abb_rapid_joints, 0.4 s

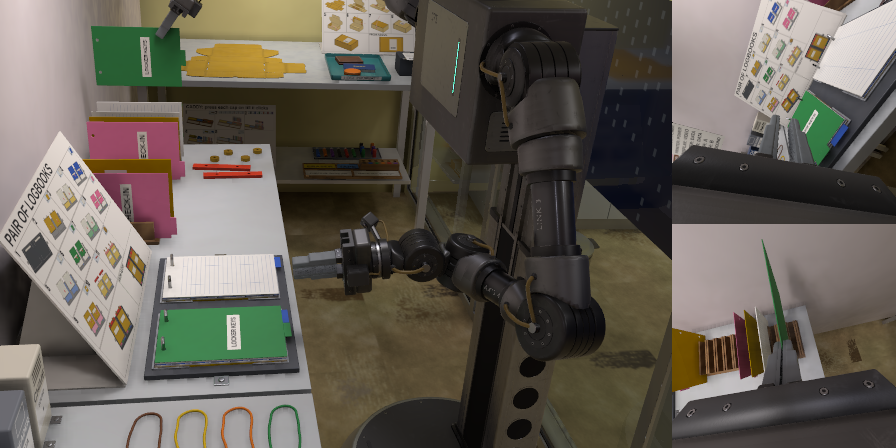R joints 120 62 -118 76 -59 3 -71, 646 -588 1182, 57 -5 -82, -8 -100 0, 1. L joints -1 38 -69 130 68 -18 -78, 426 217 970, 99 -10 -11, -13 -18 -98, 14. Torso joints 826. Base. Camera 613 1293 1616, -20 -87 -46, -98 20 5
T_ROB_R: MoveAbsJ [120.2,62.5,-118.3,76.0,-58.6,2.6,-70.9], vmax, fine, tool0;
T_ROB_R: g_MoveTo 0.6;
T_ROB_L: MoveAbsJ [-1.0,37.7,-69.5,129.6,68.0,-18.2,-77.7], vmax, fine, tool0;
T_ROB_L: g_MoveTo 13.8;
Set_torso [826.1];
Set_base [0.0,0.0,0.0];

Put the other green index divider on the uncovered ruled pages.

T_ROB_R: MoveAbsJ [120.6,58.8,-117.1,92.7,-61.7,-6.8,-51.1], vmax, fine, tool0;
T_ROB_R: g_MoveTo 0.0;
T_ROB_L: MoveAbsJ [3.1,27.4,-69.0,130.8,66.8,-24.4,-70.2], vmax, fine, tool0;
T_ROB_L: g_MoveTo 16.8;
Set_torso [827.1];
Set_base [0.0,0.1,0.0];
